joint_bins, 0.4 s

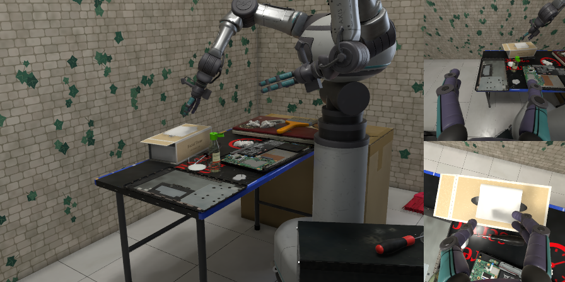R joints 116 32 24 97 71 34 10, 424 -251 149, 43 -17 -89, -41 -91 -3, 45, tips 0 -29 97, 8 28 97, -8 28 97. L joints 152 19 -50 142 -97 79 89, 252 232 298, 67 -64 -38, -72 -69 -9, 83, tips 0 50 96, 8 -49 97, -8 -49 97. Torso joints 110. Camera 496 1155 448, -10 -96 -28, -99 11 -4

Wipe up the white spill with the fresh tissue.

116 113 138 102 191 155 101 140 128 128 128 128 128 128 128 128 128 128 128 128 128 128 128 128 255 128 128 128 128 128 128 128 128 128 128
